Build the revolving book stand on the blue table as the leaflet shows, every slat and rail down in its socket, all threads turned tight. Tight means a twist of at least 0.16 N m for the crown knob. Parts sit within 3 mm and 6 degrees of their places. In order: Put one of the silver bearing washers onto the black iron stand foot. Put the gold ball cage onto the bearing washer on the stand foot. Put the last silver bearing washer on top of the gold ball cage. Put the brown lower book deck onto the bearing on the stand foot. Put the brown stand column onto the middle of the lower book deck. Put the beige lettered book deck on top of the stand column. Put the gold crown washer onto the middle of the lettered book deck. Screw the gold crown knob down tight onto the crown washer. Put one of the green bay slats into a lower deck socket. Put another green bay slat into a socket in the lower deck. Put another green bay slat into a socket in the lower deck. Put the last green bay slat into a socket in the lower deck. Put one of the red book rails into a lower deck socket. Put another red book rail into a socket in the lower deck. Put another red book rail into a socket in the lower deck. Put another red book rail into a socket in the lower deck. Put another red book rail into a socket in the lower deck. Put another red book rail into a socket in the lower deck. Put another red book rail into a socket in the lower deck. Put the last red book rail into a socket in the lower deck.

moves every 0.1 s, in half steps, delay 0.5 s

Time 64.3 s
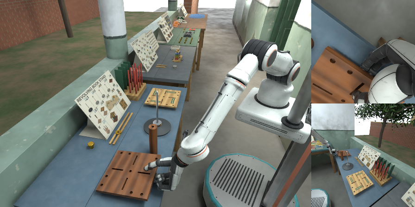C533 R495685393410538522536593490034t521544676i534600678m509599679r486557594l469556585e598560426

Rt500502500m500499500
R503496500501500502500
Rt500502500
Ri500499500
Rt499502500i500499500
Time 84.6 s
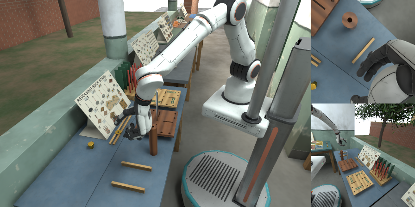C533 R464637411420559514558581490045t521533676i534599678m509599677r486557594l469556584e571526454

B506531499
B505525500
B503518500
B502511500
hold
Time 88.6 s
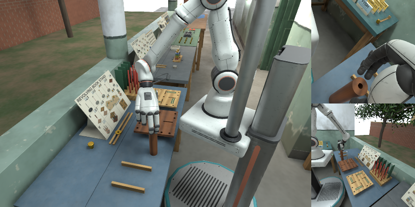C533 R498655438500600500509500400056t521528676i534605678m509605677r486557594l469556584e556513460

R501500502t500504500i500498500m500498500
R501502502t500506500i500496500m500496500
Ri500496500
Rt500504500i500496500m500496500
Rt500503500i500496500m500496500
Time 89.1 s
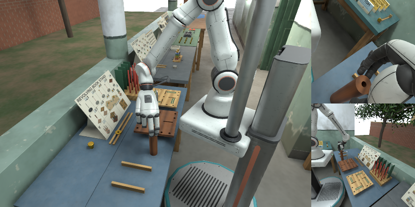C533 R498658438500600501509501400056t521528676i534605678m509605677r486557594l469556584e554514461

R503498500t500503500i500496500m500496500
Rt500503500i500496500m500496500
Rt500504500i500496500m500496500
Rt500504500i500496500m500496500
Rt500499500i500496500m500496500
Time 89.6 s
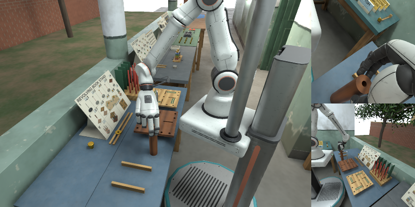C533 R498658438500600501509501400045t521534676i534600678m509601677r486557594l469556584e554514461

Rt500504499i500499500m500499500
Rt501511498i499496499m500497499r500501497l501500497
Rt502520495i499494498m499495498r500500496
Ri499492498m499493497r500500496l501501496
Rt501519495i499490497m499491497r500500496l501501496
Rt501517496m500491497r500500496
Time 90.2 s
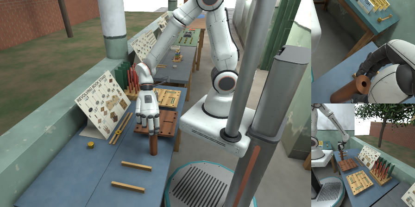C533 R498658438500600501509501400037t521536677i534594678m509594678r486557594l469556584e554514461

Rr500501496l501501497
R501496502r500501496l500501497
R501488502
R501478502i498490498r499501496l500501497
R503466503
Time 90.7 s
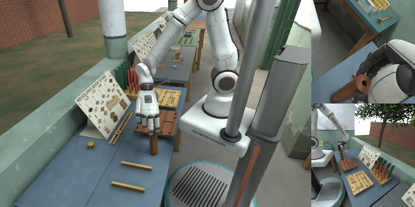C533 R498658438500600500509500400034t522540676i534595678m508594677r486557588l470557579e554514461

R502456509r499501497l500501497
R500444518
R499434530t501518495r500502498
R499418545499502498500
R498406557499504498500
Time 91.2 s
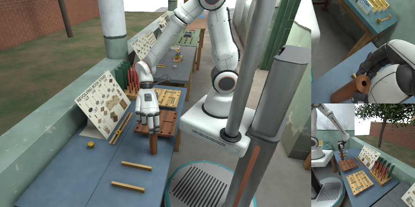C533 R498655438499600501509501400034t522539676i534595678m509594677r486558583l470559575e556513461

R497398568500504497500
R495396572502504496500
R495396575500508497500
R496396576500514497500
R496398579500520497500
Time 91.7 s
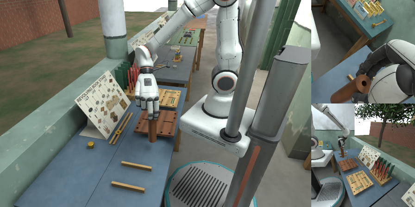C533 R497637446498600499508499400034t522539676i534595678m509594677r486560580l469559573e568510460

R497400584500528497500
R498404588499538496500
R498408591500544497500
R497422589503542497500
R499442579506532495500
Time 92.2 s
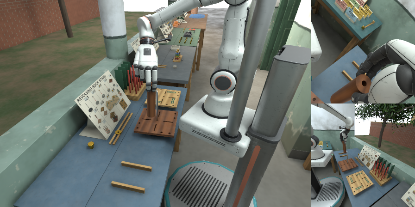C533 R496608466498600498499498400034t521540676i534595678m509594677r486560580l469559573e579509458

R498478557506520495500
R499508530
R501514510
hold
hold
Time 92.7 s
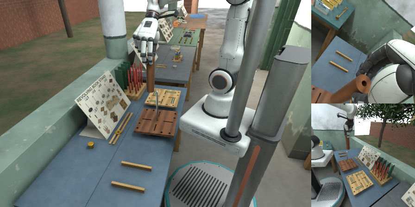C533 R495585489498600498465497407034t521540676i534595678m509594677r486560580l469559573e581509457

hold
R510498497
R520500493
R529502488500502500500
R531504487
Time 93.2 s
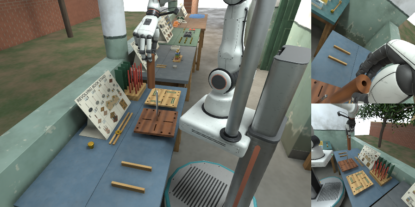C533 R495585495500600500459500409034t521540676i534595678m509594677r486560580l469559573e580509459

R528506490
R522510492
R512514495
R504518499
R501520502
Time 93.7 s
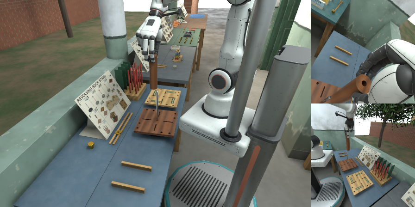C533 R500586493500600500459500409034t521540676i534595678m509594677r486560580l469559573e583509456

R501518502
R500514500
R502508499
R503504500
Rt500517495r499502499
